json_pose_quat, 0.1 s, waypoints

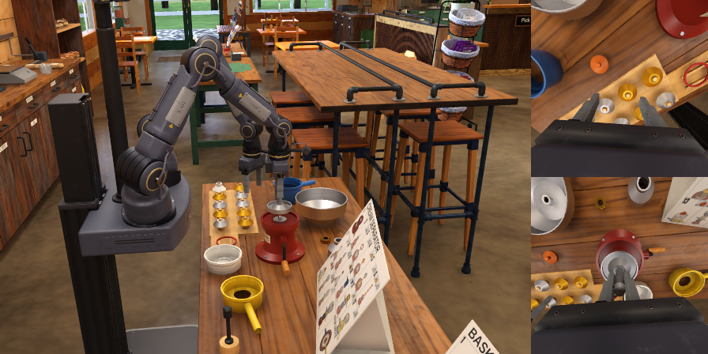R 468 -52 957, 0 0 -100, 0 -100 0, 15. L 401 201 881, 0 0 -100, -64 -77 0, 72. Base. Camera 272 -1530 1602, 9 93 -37, 99 -11 -2
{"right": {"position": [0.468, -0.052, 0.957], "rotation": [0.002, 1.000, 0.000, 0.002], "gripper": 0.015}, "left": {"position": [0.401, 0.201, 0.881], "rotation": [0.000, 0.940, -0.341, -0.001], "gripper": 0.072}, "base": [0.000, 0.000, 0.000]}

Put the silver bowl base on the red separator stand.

{"right": {"position": [0.468, -0.053, 0.949], "rotation": [-0.001, 1.000, 0.000, 0.000], "gripper": 0.001}, "left": {"rotation": [-0.001, 0.940, -0.341, -0.001]}, "base": [0.000, -0.001, 0.000]}
